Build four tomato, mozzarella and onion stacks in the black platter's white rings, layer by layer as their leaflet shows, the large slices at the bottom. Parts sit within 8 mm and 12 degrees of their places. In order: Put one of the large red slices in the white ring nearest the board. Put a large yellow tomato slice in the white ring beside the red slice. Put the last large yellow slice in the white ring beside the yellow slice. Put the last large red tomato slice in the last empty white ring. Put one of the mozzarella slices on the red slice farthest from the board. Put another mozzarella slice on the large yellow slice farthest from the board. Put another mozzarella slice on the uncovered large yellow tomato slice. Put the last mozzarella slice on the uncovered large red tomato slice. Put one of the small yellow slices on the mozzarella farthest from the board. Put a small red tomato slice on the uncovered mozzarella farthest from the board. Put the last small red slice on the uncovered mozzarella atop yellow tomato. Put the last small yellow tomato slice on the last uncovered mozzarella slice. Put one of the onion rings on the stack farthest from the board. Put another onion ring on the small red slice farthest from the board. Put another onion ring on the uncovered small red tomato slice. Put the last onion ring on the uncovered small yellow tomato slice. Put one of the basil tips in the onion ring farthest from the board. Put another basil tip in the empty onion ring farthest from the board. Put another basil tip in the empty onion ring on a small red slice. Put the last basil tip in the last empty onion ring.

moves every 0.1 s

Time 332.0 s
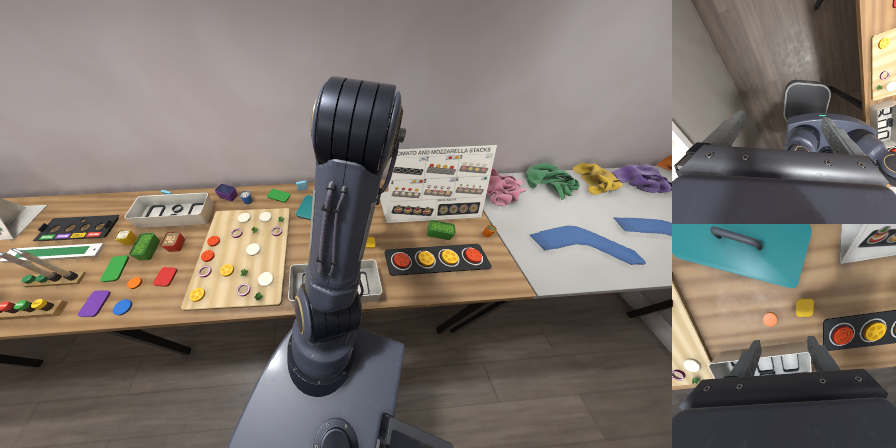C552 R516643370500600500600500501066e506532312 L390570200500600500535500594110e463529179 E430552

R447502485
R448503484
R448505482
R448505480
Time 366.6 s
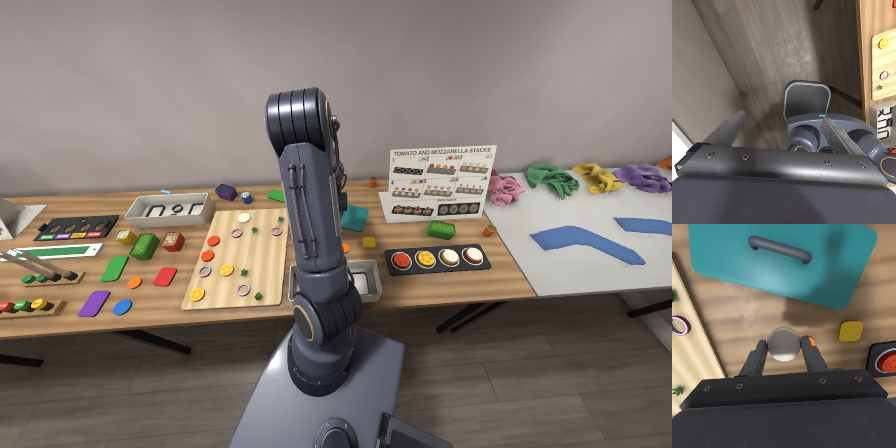C552 R499663381500600500600500501049e486543334 L390570200500600500535500594110e463529179 E430552

R553497484
R552498483
R551499483
R553499483
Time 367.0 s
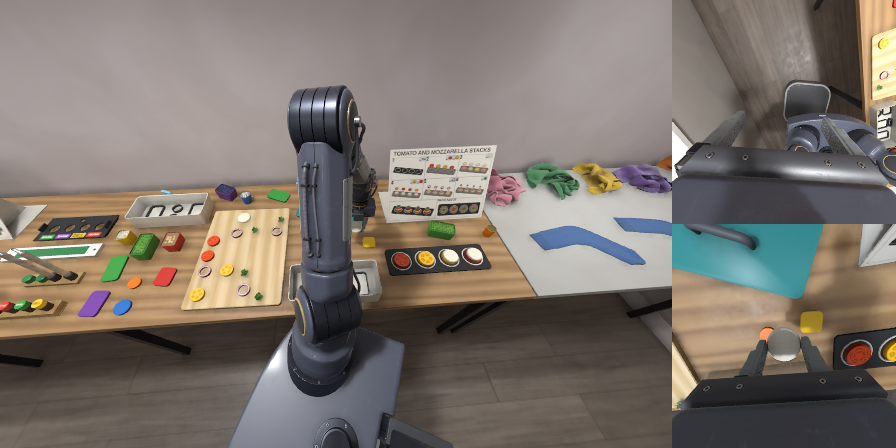C552 R521663374500600500600500501049e495542333 L390570200500600500535500594110e463529179 E430552

R553500483500500500500
R552500483
R553501483
R552501484
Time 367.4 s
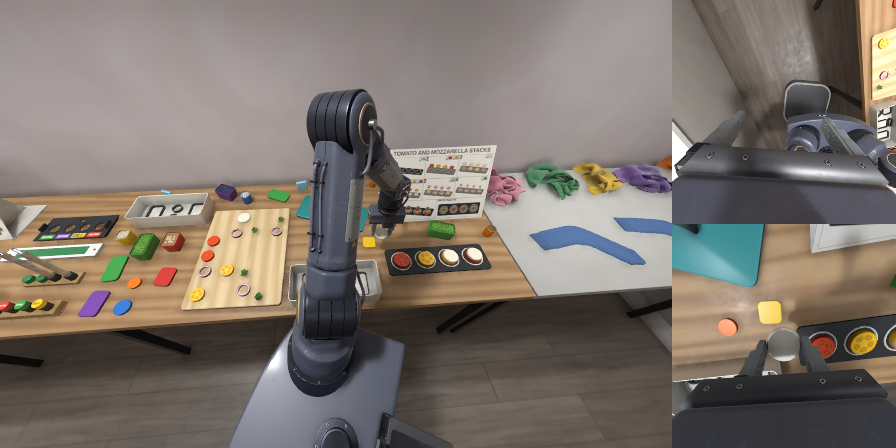C552 R544663367500600500600500501049e503544336 L390570200500600500535500594110e463529179 E430552

R553502483e516514515
R553503483
R551505483
R552506483
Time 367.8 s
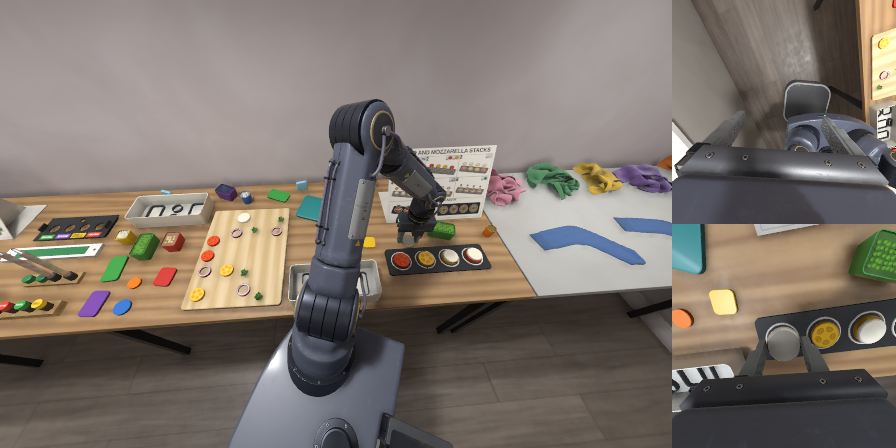C552 R566665359500600500600500501049e511551342 L390570200500600500535500594110e463529179 E430552

R551508484
R544511486
R535514488
R522515492
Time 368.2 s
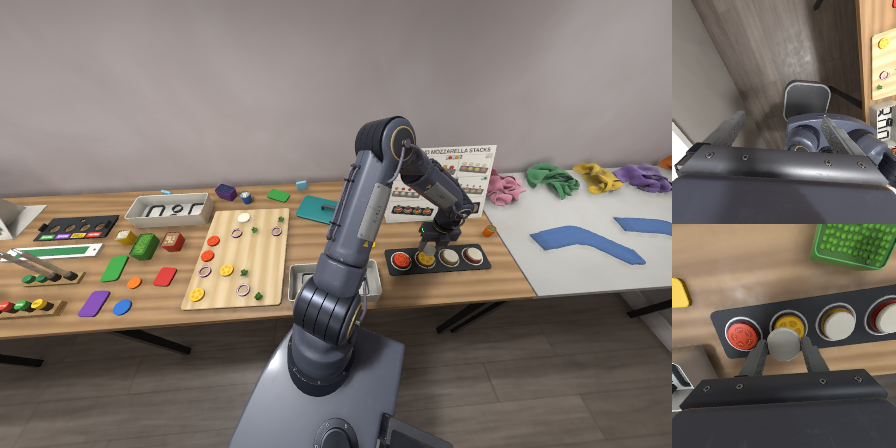C552 R584671354500600500600500501049e523560346 L390570200500600500535500594110e462529179 E430552

R509515496
R502509499
hold
hold
hold
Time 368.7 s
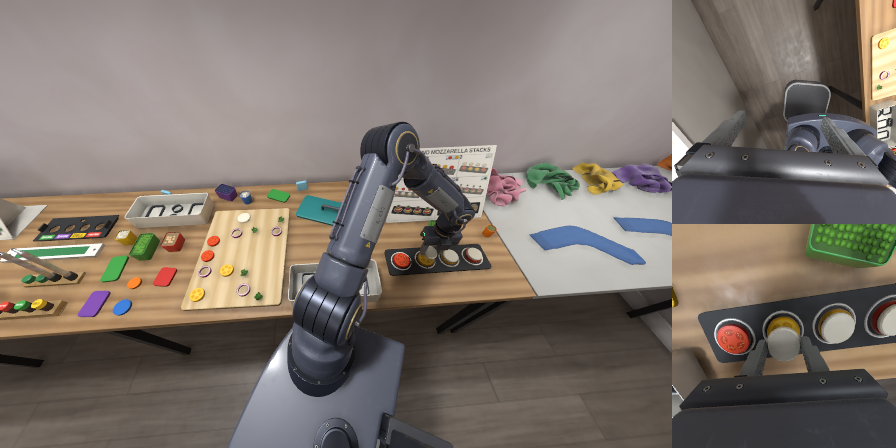C552 R585674354500600500600500501049e527564348 L390570200500600500535500594110e463529179 E430552

hold
hold
R499499499
hold
hold
R499500499
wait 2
R500505500
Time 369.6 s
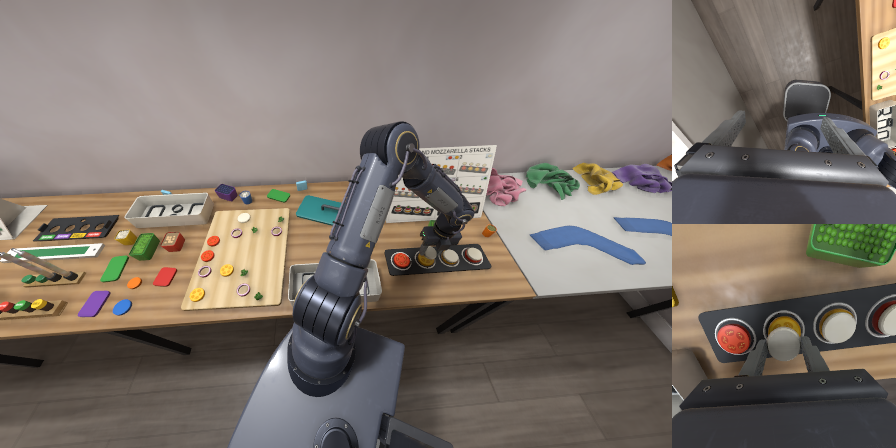C552 R585674353500600500600500501049e526563348 L390570200500600500535500594110e463529179 E430552

R500512500
R500516499
R501516499
R500513499
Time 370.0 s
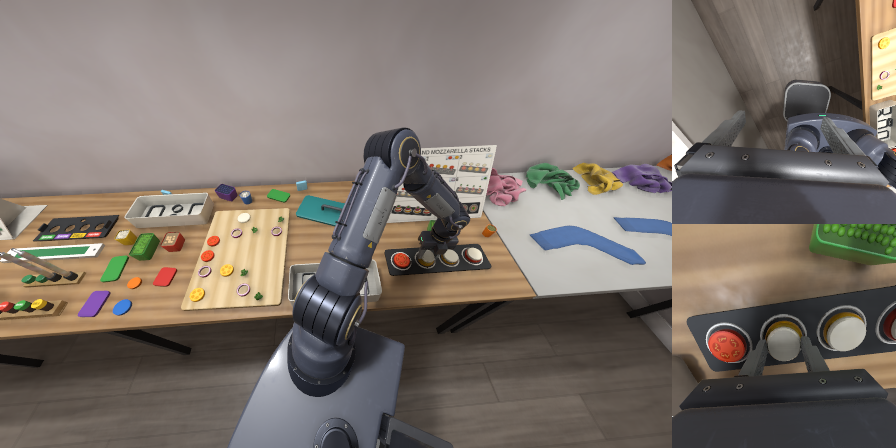C552 R585681354500600500600500501049e529567349 L390570200500600500535500594110e463529179 E430552

R500507499501500500517
R500503499
R500500499
hold
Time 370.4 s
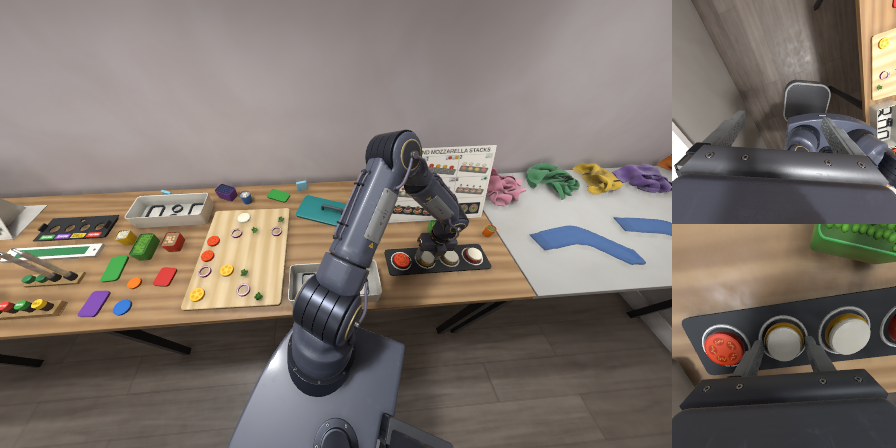C552 R585683353500600500600500501065e530569350 L390570200500600500535500594110e463529179 E430552

hold
hold
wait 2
R498490499
R495481500
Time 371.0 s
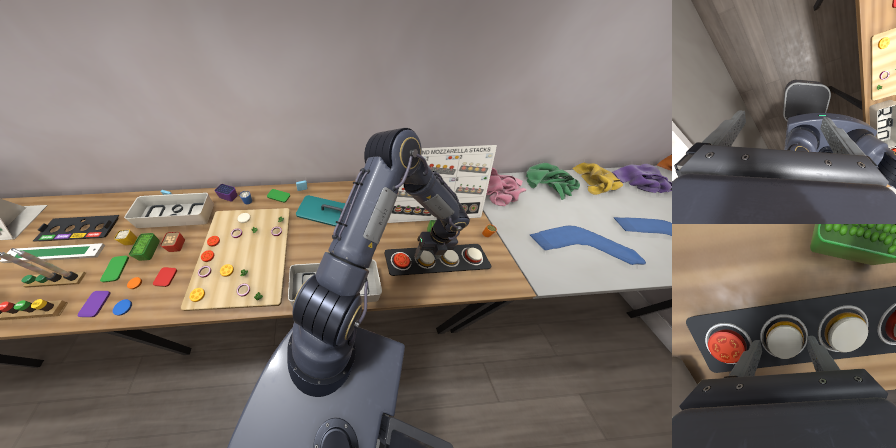C552 R584680353500600500600500501066e529567349 L390570200500600500535500594110e462529179 E430552

R485475503
R473473506
R461477510
R452482512
